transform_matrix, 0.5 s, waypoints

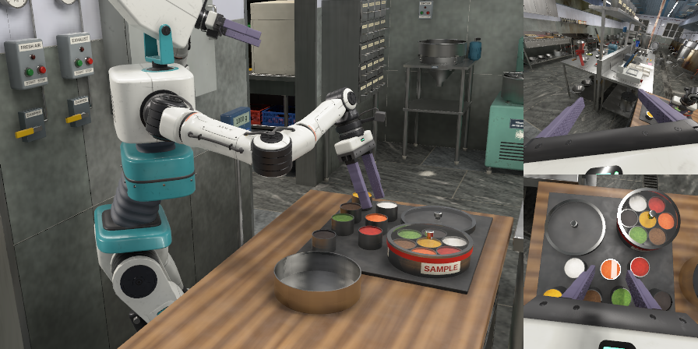R 536 -380 99, 23 -28 -93, -75 -66 1, 73. L 415 231 453, 87 -34 -35, -26 -93 27, 128. Base. Camera -122 -1672 637, 26 91 -31, 96 -28 -3
right matrix: 0.617 -0.753 0.229 0.536 -0.699 -0.658 -0.280 -0.380 0.361 0.013 -0.932 0.099; gripper: 0.073
left matrix: 0.417 -0.258 0.871 0.415 0.141 -0.929 -0.343 0.231 0.898 0.266 -0.351 0.453; gripper: 0.128
base: 0.000 0.000 0.000

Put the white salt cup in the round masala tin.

right matrix: 0.801 -0.511 0.311 0.615 -0.476 -0.860 -0.184 -0.316 0.362 -0.001 -0.932 0.085
left matrix: 0.417 -0.259 0.871 0.415 0.141 -0.928 -0.344 0.231 0.898 0.266 -0.350 0.454
